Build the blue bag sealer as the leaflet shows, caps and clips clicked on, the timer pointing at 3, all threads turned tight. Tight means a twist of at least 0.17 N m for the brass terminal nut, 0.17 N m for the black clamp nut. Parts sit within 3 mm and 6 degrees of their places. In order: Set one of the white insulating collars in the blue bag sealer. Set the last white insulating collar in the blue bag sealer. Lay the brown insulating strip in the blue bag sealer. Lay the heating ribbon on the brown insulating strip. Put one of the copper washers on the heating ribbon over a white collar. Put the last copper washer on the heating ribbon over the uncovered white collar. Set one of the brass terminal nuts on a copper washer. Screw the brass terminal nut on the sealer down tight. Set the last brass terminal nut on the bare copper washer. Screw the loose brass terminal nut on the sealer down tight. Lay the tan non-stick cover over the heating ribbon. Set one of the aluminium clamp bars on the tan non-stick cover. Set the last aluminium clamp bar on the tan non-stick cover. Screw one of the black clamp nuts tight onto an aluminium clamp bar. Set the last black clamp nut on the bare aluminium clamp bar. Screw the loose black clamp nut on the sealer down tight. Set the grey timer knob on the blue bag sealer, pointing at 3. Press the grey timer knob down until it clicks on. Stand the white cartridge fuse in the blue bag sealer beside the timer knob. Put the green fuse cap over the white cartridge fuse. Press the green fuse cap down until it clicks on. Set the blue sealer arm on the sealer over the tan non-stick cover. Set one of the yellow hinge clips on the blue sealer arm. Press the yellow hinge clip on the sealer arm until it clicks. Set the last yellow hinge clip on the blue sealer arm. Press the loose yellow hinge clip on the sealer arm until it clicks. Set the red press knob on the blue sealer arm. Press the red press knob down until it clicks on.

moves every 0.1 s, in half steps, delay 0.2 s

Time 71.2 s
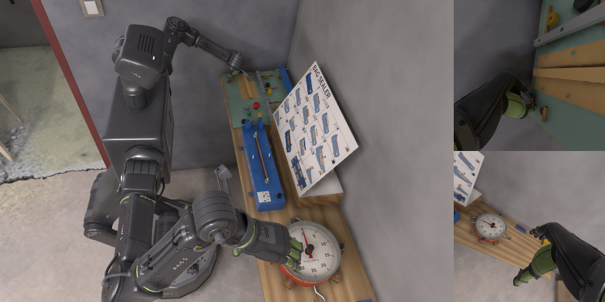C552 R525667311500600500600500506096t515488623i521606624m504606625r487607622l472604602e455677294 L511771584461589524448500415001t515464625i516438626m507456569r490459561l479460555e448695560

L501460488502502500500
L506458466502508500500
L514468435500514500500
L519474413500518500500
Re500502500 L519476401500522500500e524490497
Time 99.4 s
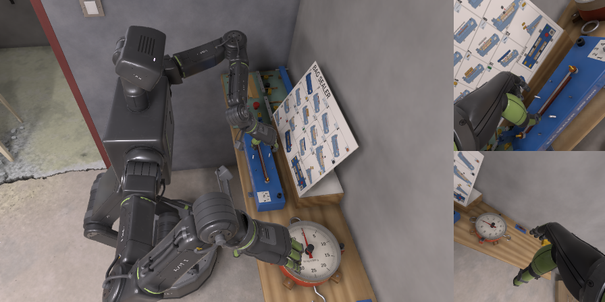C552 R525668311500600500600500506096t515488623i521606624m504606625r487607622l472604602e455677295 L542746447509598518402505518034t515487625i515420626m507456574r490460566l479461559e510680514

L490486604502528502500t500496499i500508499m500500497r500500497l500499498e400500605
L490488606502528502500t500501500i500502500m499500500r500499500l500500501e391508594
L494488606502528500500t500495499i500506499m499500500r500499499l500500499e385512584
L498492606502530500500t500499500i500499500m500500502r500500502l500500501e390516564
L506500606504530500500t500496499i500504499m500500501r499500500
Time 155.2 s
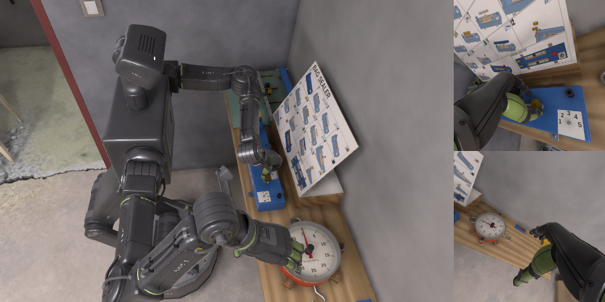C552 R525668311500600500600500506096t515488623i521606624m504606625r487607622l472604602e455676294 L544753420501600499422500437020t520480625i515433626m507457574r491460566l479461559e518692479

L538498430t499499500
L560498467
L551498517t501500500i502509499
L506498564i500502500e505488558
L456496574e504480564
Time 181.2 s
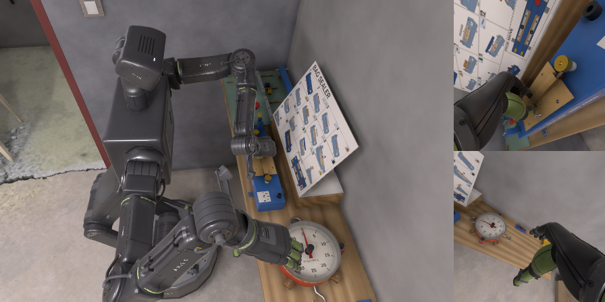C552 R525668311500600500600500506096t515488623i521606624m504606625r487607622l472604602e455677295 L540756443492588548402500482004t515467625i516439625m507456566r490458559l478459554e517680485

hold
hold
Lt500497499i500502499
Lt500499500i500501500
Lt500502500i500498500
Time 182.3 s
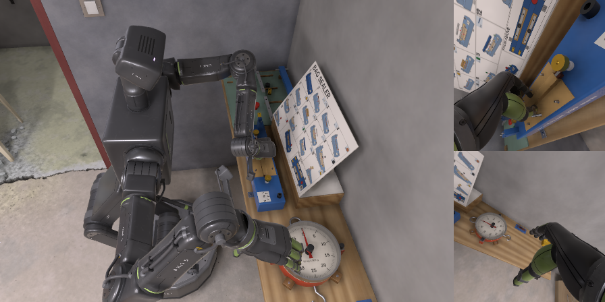C552 R525668311500600500600500506096t515488623i521606624m504606625r487607622l472604602e455677295 L540756443492588548402500482010t515471625i516436625m507456567r490458560l478459554e517681485

Lm499500502r500500502l501501503
Lr500500502
L498492502m500500502r500500502l500500502
L500480502m500500502r500500502
L500462506m500500502
L499446514498500500500m500500502r500501501e491462520
L500446536494500500500m500500502r500501501
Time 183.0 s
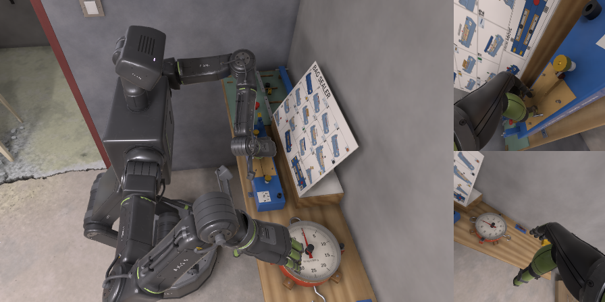C552 R525668311500600500600500506096t515488623i521606624m504606625r487607622l472604602e455677295 L540755443492588548402501482010t514472625i515436625m506456571r490459564l478461559e517680486

L500458568488500499500m500500502
L501468594486502499500m500500502
L502470606484502497500r500500501
L502474608482500497500e439486625
L504480610482500497500e427496620
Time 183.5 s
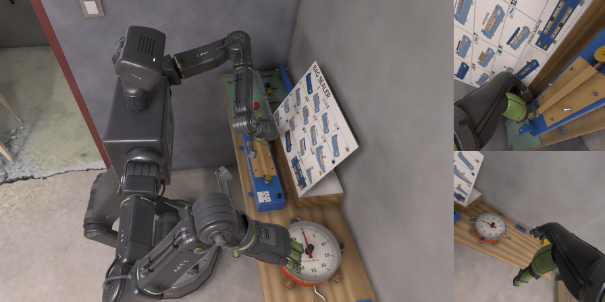C552 R525668311500600500600500506096t515488623i521606624m504606625r487607622l472604602e455677295 L541743456493591541401500483010t514472625i515436625m506457573r490460565l478461559e512672504

L508492609482502497500e417512618
L512506609482500497500e414528605
L516520607482500497500e413538591
L520532605482500497500e416540575
L522542601482502497500
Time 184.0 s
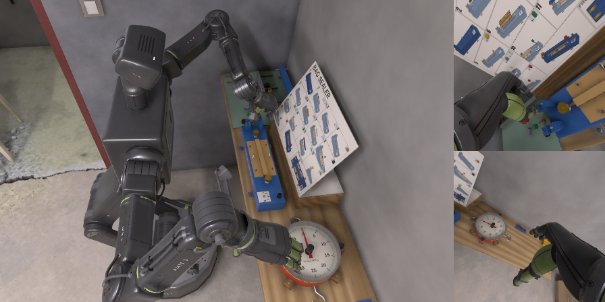C552 R525668311500600500600499506096t515488623i521606624m504606625r487607622l472604602e455677294 L544740485496597525401500484010t514472625i515436625m506457574r490460566l478461559e491673537

L523550595484502497500
L523554591484500497500
L525554592482500495500
L522550581484500495500
L516544565488500497500
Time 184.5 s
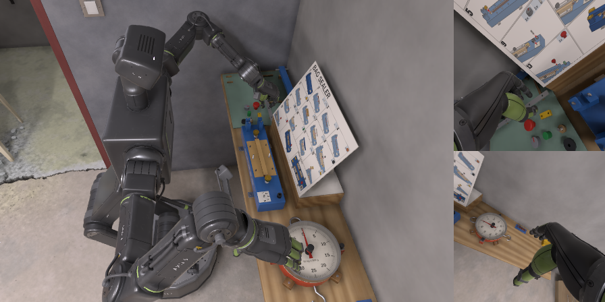C552 R525668311500600500600500506096t515488623i521606624m504606625r487607622l472604602e455677294 L551754513498600507401499485010t514472625i515436625m506457574r490460566l478461559e469687554

L512536543492500498500e496508502
L505532518
L500520502
L498508498
hold
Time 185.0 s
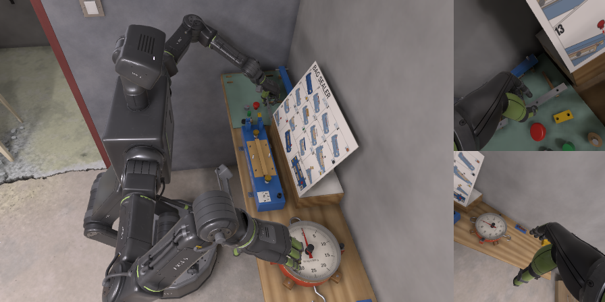C552 R525667311500600500600500506096t515488623i521606624m504606625r487607622l472604602e455677294 L555764525500600499401500485010t514472625i515436625m506457574r490460566l478461559e467689555

L498498500
hold
L498502500t501502500i500497500
L498508498
L498512496
L498512498t500501500
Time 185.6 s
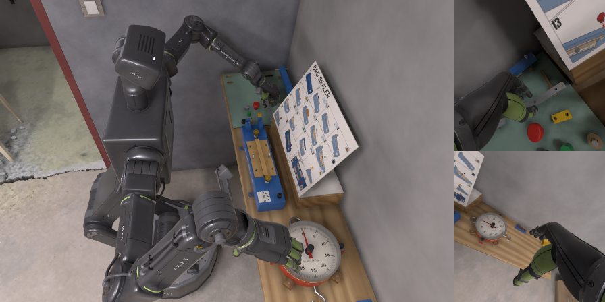C552 R525668311500600500600500506096t515488623i521606624m504606625r487607622l472604602e455677294 L555766525500600499401500485011t515472625i515435625m506457574r490460566l478461559e467690555

L498508500
L498502502
hold
hold
Lt500494500i500504500
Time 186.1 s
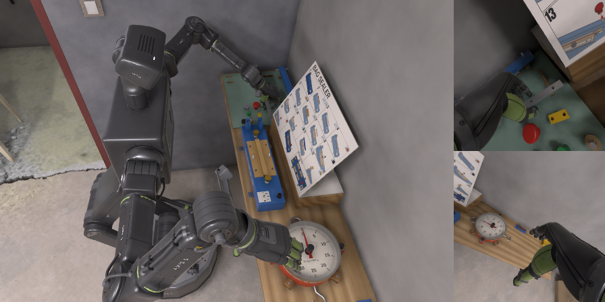C552 R525668311500600500600500506096t515488623i521606624m504606625r487607622l472604602e455677294 L555769525500600499401500485013t515474625i515433625m506457574r490460566l478461559e468691555

hold
Lt500494500i500504500
Lt500495500i500504500
Lt499495499i500504500
Lt500495499i501504500
Lt501494498i501505498r500500499
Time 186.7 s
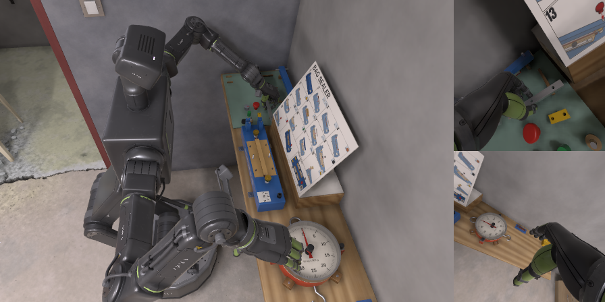C552 R525668311500600500600500506096t515488623i521606624m504606625r487607622l472604602e455677294 L555769525500600499401500485005t515467625i515437625m506457574r490460566l478461559e468691555

Lt502488496i502512496m500500497r500500497l501499498
Lt502483494i503517494
Lm500500497r500500497l501499497
L498498500m500500497r500500497
Lm500500497l500500498
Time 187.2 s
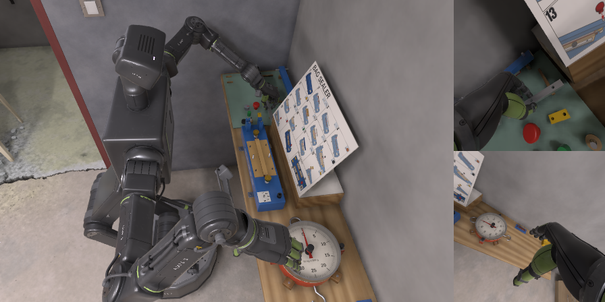C552 R525668311500600500600500506096t515488623i521606624m504606625r487607622l472604602e455677294 L555769525500600499401500485002t516465624i516439625m506456572r490459564l479460557e468691555

Lm500500497r500500497l500500498
hold
Li501516494m500500497r500499497l500499498
hold
Lm500500497r500499497l500499498
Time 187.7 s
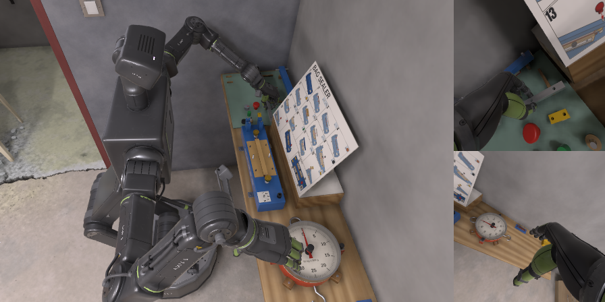C552 R525668311500600500600500506096t515488623i521606624m504606625r487607622l472604602e455677294 L555769525500600499401500485002t515465624i517439625m506456568r490460560l479460554e468691555

L498498500
Lm500499498r500499498l500499498
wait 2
L498488500
L498476500
L498454500
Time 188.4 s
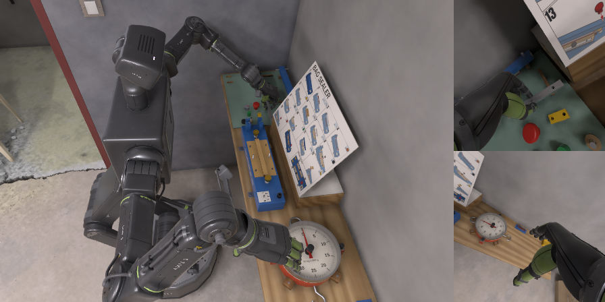C552 R525668311500600500600500506096t515488623i521606624m504606625r487607622l472604602e455677294 L555769524500600499401500485002t515465624i515439625m507455564r490458556l478458551e468691555

L498436500
L498422500
L498416500e486478503
L494412494500500500500e488474501
L491412485e488476501
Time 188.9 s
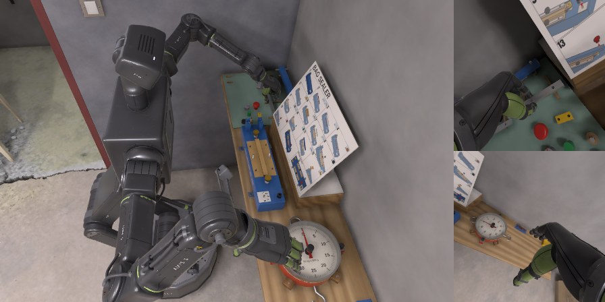C552 R525668311500600500600500506096t515488623i521606624m504606625r487607622l472604602e455677294 L555756524501600499401501485002t515465624i515439625m507455564r490458556l478458551e465688556

L480420465e492478500
L475428445
L478456423500500500500
L487486409
L493508401500500500500
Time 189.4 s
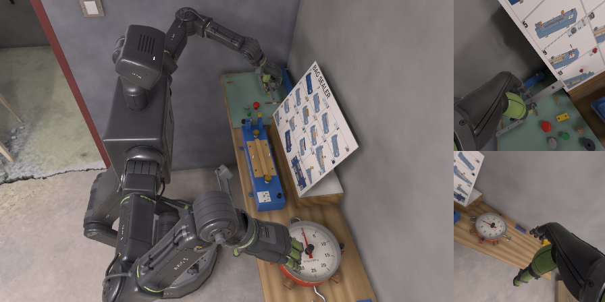C552 R525668311500600500600500506096t515488623i521606624m504606625r487607622l472604602e455677294 L552734517501600499401501485002t515465624i515439625m507455564r490458556l478458551e462682556

L495516400
L496518398e572478458
L496518398500500498500e577478448
L495520400e577484442
L495520400e578490434
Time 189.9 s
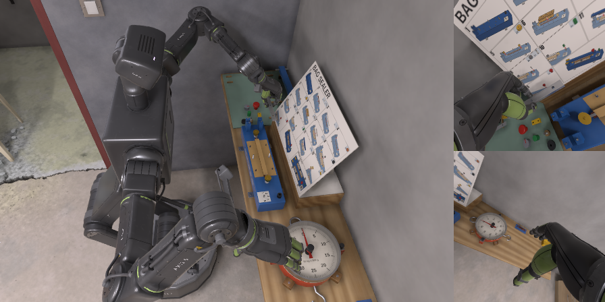C552 R525668311500600500600500506096t515488623i521606624m504606625r487607622l472604602e455677294 L549736487501600500401501485002t515465624i515439625m507455564r490458556l478458551e482675545

L495518402e574494430
L495518402e570498424
L495518404498498498500e567504416
L495516408e559506415
L496516428e544508428
